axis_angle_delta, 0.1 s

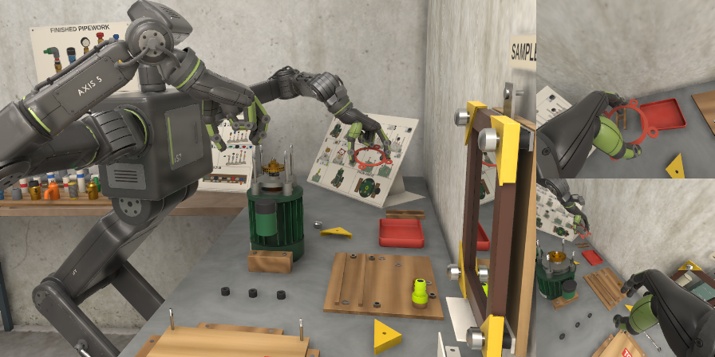R 373 -282 345, 1 25 -97, 81 56 15, 43, tips 15 18 124, 24 75 125, 6 76 126, -10 40 66, -22 40 60. L 510 248 204, 8 -19 -98, -90 -45 1, 75, tips 15 -3 125, 25 -98 125, 6 -89 125, -10 -42 56, -22 -42 51. Base. Camera 723 -1034 487, -36 90 -25, 93 36 -5

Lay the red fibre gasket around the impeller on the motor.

right position: 0.0 0.0 0.0; rotation: -0.69 -0.63 -0.35 0.1; gripper: 4.2; thumb: 0.0 0.0 0.0; index: 0.0 0.0 0.0; ring: 0.0 0.0 0.0; little: 0.0 0.0 0.0
left position: -2.2 -2.9 3.8; rotation: -0.02 -0.01 -1.00 20.0; gripper: 6.0; thumb: 0.3 -2.4 -0.1; index: -0.2 1.9 0.2; middle: 0.1 0.3 0.0; ring: 0.0 0.0 0.0; little: 0.1 0.1 0.1
base: 0.0 0.0 0.0
